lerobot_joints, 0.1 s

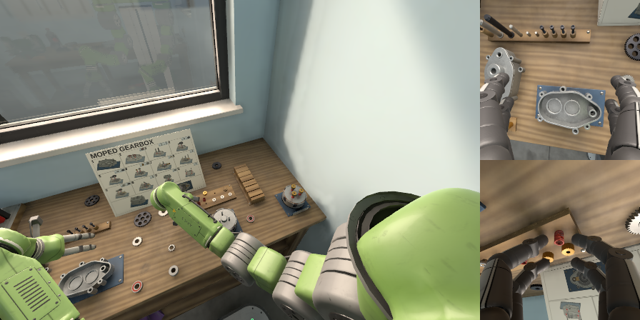R joints -30 14 30 56 127 103 114, 599 1 38, 38 -19 -91, 45 89 0, 30, tips 18 -22 147, 18 23 147, -18 23 147, -18 -23 146. L joints 26 -26 76 67 145 114 -153, 512 394 165, 40 14 -91, 3 -99 -15, 126, tips 18 74 147, 18 -74 147, -18 -74 147, -18 74 147. Torso joints 787. Base. Camera 107 -31 775, 63 -28 -72, -41 -91 0
{"right_j1.pos": -30.3, "right_j2.pos": 13.6, "right_j3.pos": 29.8, "right_j4.pos": 55.9, "right_j5.pos": 126.8, "right_j6.pos": 103.0, "right_j7.pos": 114.0, "right_grip.pos": 23, "right_thumb_x.pos": 18.3, "right_thumb_y.pos": -22.5, "right_thumb_z.pos": 146.8, "right_index_x.pos": 18.4, "right_index_y.pos": 23.1, "right_index_z.pos": 146.5, "right_middle_x.pos": -18.4, "right_middle_y.pos": 22.9, "right_middle_z.pos": 146.5, "right_ring_x.pos": -18.4, "right_ring_y.pos": -22.6, "right_ring_z.pos": 146.3, "left_j1.pos": 25.7, "left_j2.pos": -25.8, "left_j3.pos": 76.4, "left_j4.pos": 67.3, "left_j5.pos": 145.0, "left_j6.pos": 113.6, "left_j7.pos": -152.7, "left_grip.pos": 100, "left_thumb_x.pos": 18.4, "left_thumb_y.pos": 74.0, "left_thumb_z.pos": 146.6, "left_index_x.pos": 18.4, "left_index_y.pos": -74.1, "left_index_z.pos": 146.5, "left_middle_x.pos": -18.4, "left_middle_y.pos": -74.1, "left_middle_z.pos": 146.5, "left_ring_x.pos": -18.4, "left_ring_y.pos": 74.1, "left_ring_z.pos": 146.5, "t1.pos": 787.3, "forward.pos": 0.0, "left.pos": 0.0, "turn_left.pos": 0.0}

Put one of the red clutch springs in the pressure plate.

{"right_j1.pos": -30.3, "right_j2.pos": 13.5, "right_j3.pos": 29.8, "right_j4.pos": 56.1, "right_j5.pos": 126.9, "right_j6.pos": 103.0, "right_j7.pos": 114.0, "right_grip.pos": 22, "right_thumb_x.pos": 18.3, "right_thumb_y.pos": -20.9, "right_thumb_z.pos": 146.8, "right_index_x.pos": 18.4, "right_index_y.pos": 21.5, "right_index_z.pos": 146.5, "right_middle_x.pos": -18.4, "right_middle_y.pos": 21.4, "right_middle_z.pos": 146.5, "right_ring_x.pos": -18.4, "right_ring_y.pos": -22.1, "right_ring_z.pos": 146.3, "left_j1.pos": 25.7, "left_j2.pos": -25.8, "left_j3.pos": 76.4, "left_j4.pos": 67.3, "left_j5.pos": 145.0, "left_j6.pos": 113.6, "left_j7.pos": -152.7, "left_grip.pos": 100, "left_thumb_x.pos": 18.4, "left_thumb_y.pos": 74.0, "left_thumb_z.pos": 146.6, "left_index_x.pos": 18.4, "left_index_y.pos": -74.1, "left_index_z.pos": 146.5, "left_middle_x.pos": -18.4, "left_middle_y.pos": -74.1, "left_middle_z.pos": 146.5, "left_ring_x.pos": -18.4, "left_ring_y.pos": 74.1, "left_ring_z.pos": 146.5, "t1.pos": 787.3, "forward.pos": 0.0, "left.pos": 0.0, "turn_left.pos": 0.0}
